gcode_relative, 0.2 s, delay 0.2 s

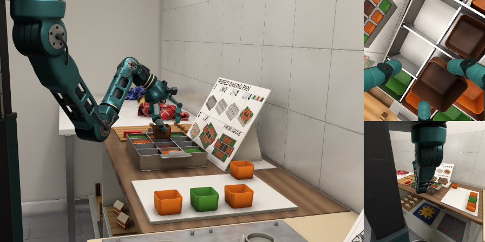R 317 455 116, 28 13 -95, -86 -40 -31, 68, tips 0 -42 152, 37 21 153, -37 21 152. Base. Camera 608 -1002 424, -16 97 -20, 99 16 2

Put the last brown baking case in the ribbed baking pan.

G91 G1 X0.1 Y0.3 Z-12.6 A0.0 B0.0 C0.0 S64.1
